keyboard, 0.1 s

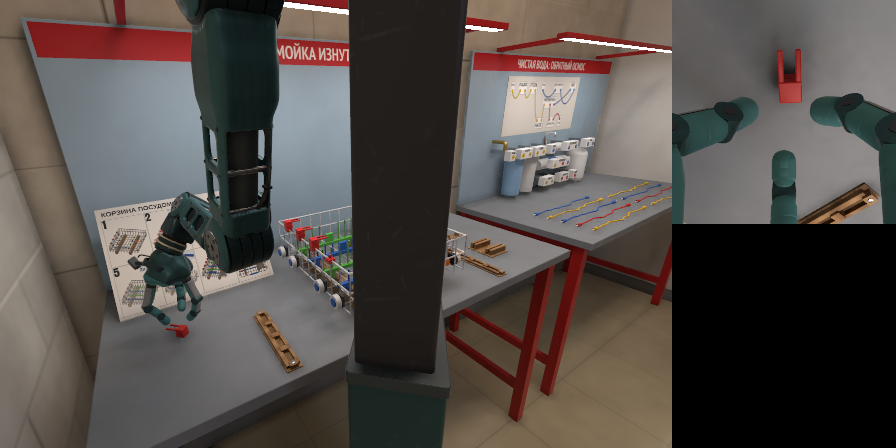R -378 437 636, 0 100 0, 70 0 71, 42, tips 0 -29 153, 25 15 152, -25 14 152. Base. Camera 505, -1 34 94, 100 4 0

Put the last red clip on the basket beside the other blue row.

> d2 w2
